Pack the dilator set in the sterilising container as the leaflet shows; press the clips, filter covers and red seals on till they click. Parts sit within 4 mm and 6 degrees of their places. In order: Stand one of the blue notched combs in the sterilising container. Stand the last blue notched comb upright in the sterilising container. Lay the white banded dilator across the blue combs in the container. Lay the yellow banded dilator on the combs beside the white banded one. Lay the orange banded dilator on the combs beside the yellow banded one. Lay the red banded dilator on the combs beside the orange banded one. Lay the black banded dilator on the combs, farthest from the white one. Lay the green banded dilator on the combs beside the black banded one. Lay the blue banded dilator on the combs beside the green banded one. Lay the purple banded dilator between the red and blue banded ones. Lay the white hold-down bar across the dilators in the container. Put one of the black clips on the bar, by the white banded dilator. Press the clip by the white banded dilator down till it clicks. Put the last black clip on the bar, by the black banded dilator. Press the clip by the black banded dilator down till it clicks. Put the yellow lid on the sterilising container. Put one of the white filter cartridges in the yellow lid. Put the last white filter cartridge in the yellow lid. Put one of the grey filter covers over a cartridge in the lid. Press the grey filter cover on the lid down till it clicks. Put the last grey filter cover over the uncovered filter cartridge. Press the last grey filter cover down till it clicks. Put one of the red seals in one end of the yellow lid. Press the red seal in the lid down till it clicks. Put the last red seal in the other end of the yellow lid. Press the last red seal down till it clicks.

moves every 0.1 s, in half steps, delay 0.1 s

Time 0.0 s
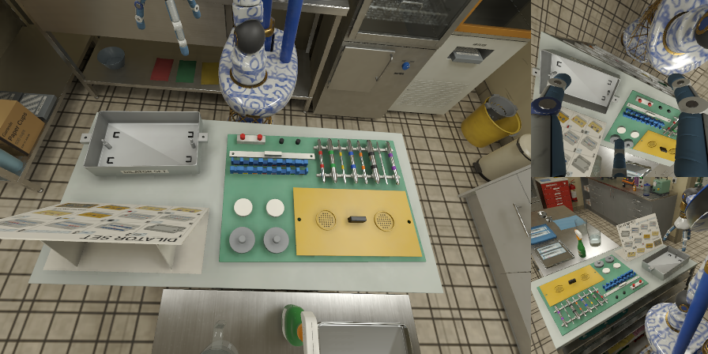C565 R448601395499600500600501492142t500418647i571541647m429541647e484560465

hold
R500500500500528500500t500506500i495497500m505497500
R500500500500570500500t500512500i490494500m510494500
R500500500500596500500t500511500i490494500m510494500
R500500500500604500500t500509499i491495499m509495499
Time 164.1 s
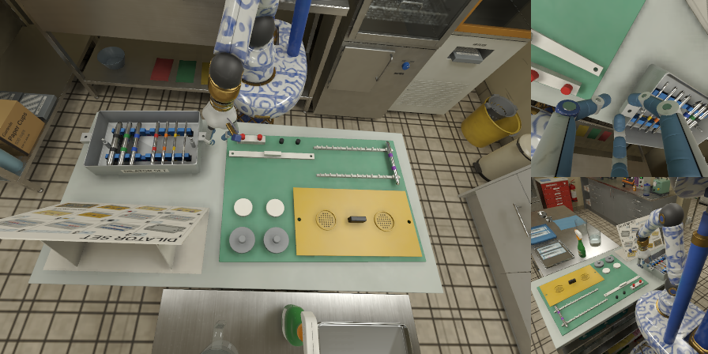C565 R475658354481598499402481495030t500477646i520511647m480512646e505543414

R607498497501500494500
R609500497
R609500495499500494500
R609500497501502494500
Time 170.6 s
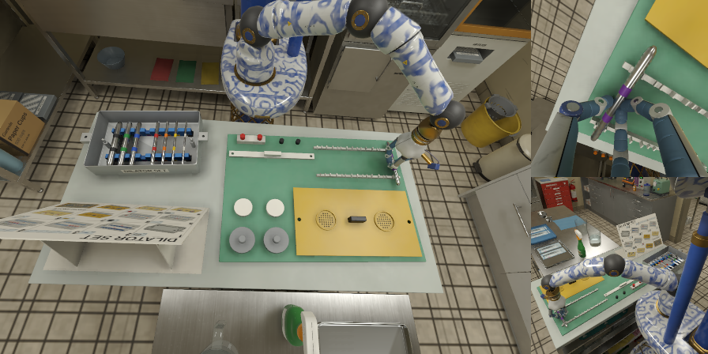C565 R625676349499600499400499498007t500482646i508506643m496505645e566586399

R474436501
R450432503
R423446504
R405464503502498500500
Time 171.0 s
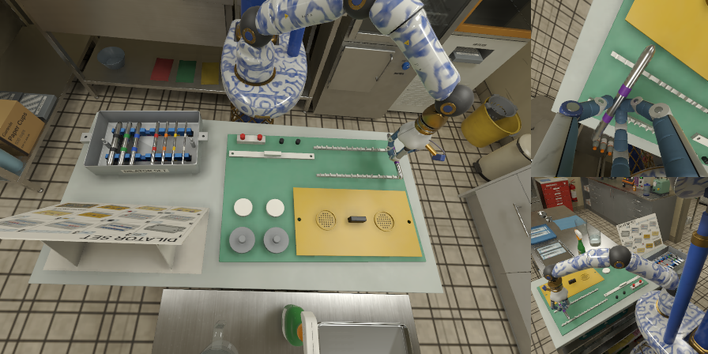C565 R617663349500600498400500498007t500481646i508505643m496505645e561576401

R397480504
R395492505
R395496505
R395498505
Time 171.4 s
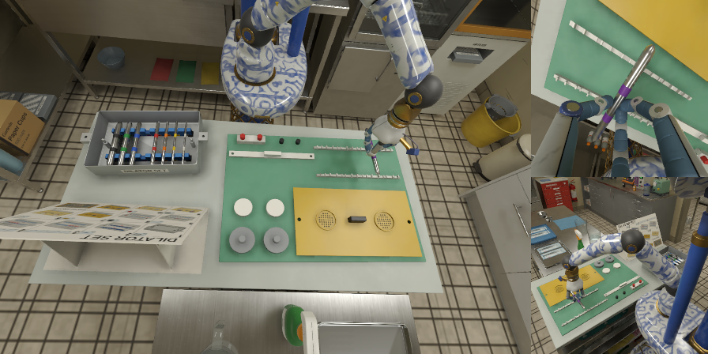C565 R594660350500600499400500497007t500481646i508505643m496505645e548561405

R393498505
R395498505500498502500
R395498505
R397498504
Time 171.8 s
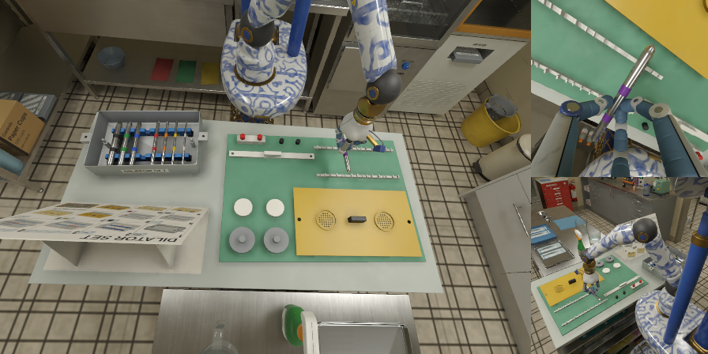C565 R571660351500600499400500496007t500481646i508505643m496505645e535552408

R395498503
R395500503
R395500505
R397498504500498502500
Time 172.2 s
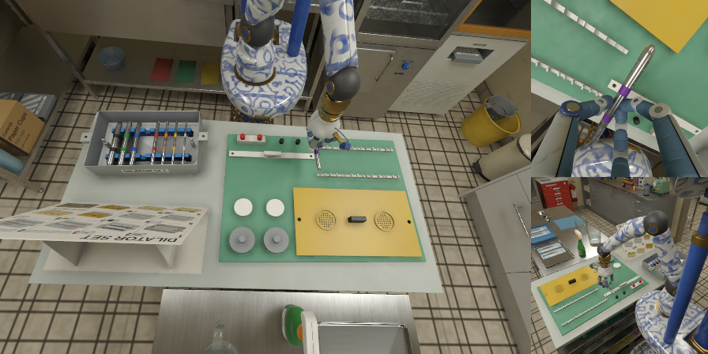C565 R547660352500600499400500496007t500482646i508505643m496505645e524547411

R397498504
R397498502
R395498503
R395498503
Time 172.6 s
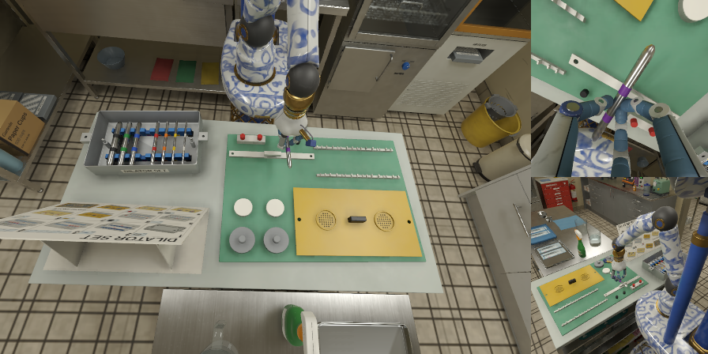C565 R524660353500600500400500495007t500482646i508505643m496505645e514544414

R397498502
R395500503
R395500505500498502500
R397498502
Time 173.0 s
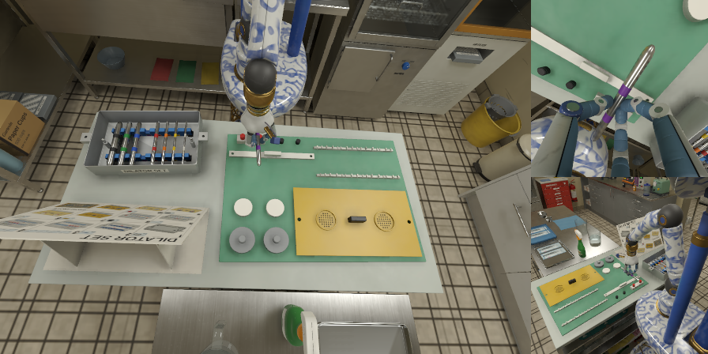C565 R500660354500600500400500495007t500481646i508505643m496505645e508543415

R397498502
R397498502
R395500503
R395500503
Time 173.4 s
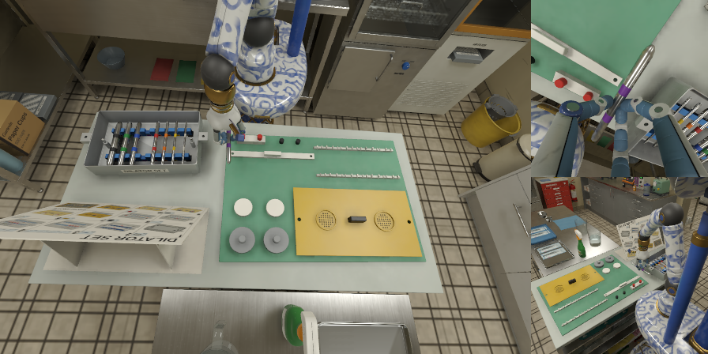C565 R477660355500600500400500494007t500481646i508505643m496505645e503543412

R395498503500498502500
R397498502
R397500504
R395500505
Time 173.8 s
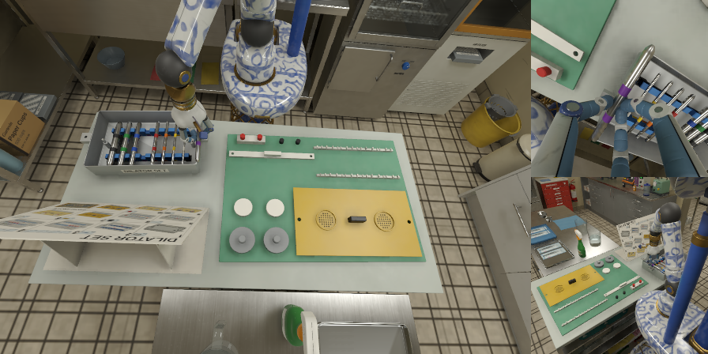C565 R453660356499600501400500493007t500481646i508505643m496505645e496546405

R393500503
R397500502
R397504504498498500500
R397512504
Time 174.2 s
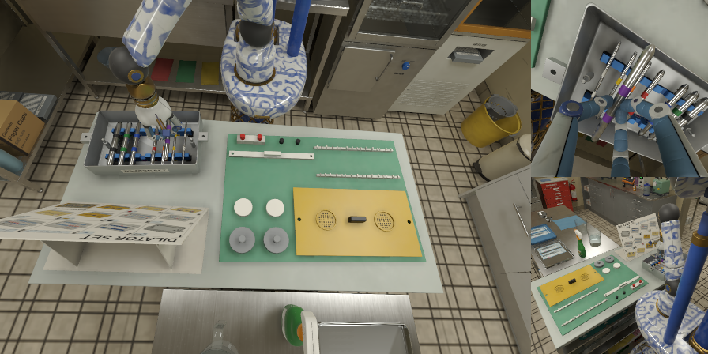C565 R430660357499600501400500493007t500481646i508505643m496505645e486551397

R407524502
R423536502
R454540502
R482538501
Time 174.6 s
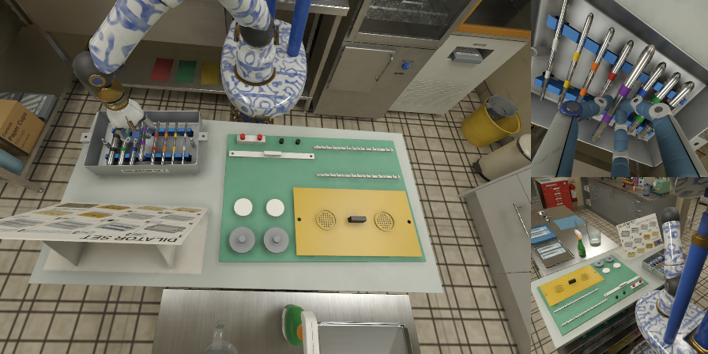C565 R411667358500600501400500493007t500482646i508505643m496505645e473560390

R498522500
hold
hold
hold
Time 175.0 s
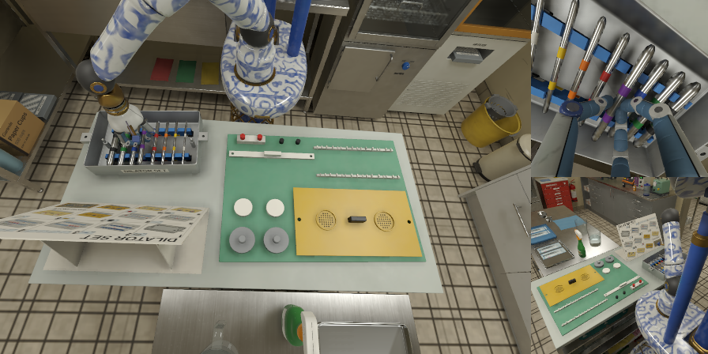C565 R410671358499600501400499492007t500481646i508505643m496505645e470563388

hold
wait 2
R500508502500502500500
R498518502498506500500
R498522502
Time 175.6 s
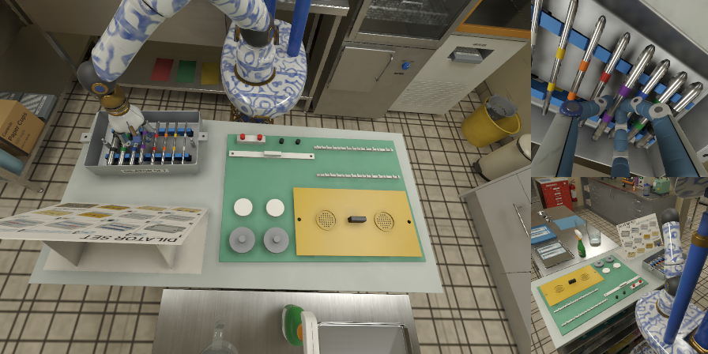C565 R410672358499600500400499494007t500481646i508505643m496505645e470563387

R500518502
R502510500
hold
hold
